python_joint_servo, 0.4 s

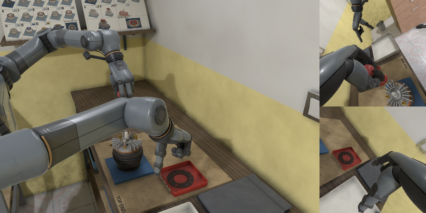R joints 108 114 -107 129 94 -46 16, 517 -339 284, 0 1 -100, 94 35 0, 71, tips 17 -13 122, 29 105 124, 6 43 74, -13 40 66. L joints 95 64 -68 116 116 -59 -9, 487 -12 352, 0 1 -100, -15 99 1, 25, tips 17 -26 123, 25 -68 124, 6 -67 124, -14 -42 57. Torso joints 720. Base. Camera 223 -862 738, 40 81 -43, 89 -45 -2
right.servo_j([1.887, 1.983, -1.874, 2.246, 1.643, -0.808, 0.277])
right.gripper.move(0.071)
right.move_thumb(0.017, -0.013, 0.122)
right.move_index(0.029, 0.105, 0.124)
right.move_middle(0.006, 0.043, 0.074)
right.move_ring(-0.013, 0.040, 0.066)
left.servo_j([1.665, 1.120, -1.186, 2.017, 2.025, -1.029, -0.165])
left.gripper.move(0.025)
left.move_thumb(0.017, -0.026, 0.123)
left.move_index(0.025, -0.068, 0.124)
left.move_middle(0.006, -0.067, 0.124)
left.move_ring(-0.014, -0.042, 0.057)
torso.move(0.720)
base.move(0.000, 0.000, 0.000)

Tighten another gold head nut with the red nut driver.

right.servo_j([1.890, 1.984, -1.872, 2.247, 1.646, -0.813, 0.277])
right.move_middle(0.006, 0.043, 0.075)
left.servo_j([1.588, 0.808, -1.020, 1.574, 2.323, -1.568, -1.059])
left.gripper.move(0.026)
left.move_thumb(0.017, -0.025, 0.123)
left.move_index(0.025, -0.069, 0.124)
left.move_middle(0.006, -0.068, 0.124)
left.move_ring(-0.013, -0.042, 0.058)
torso.move(0.719)
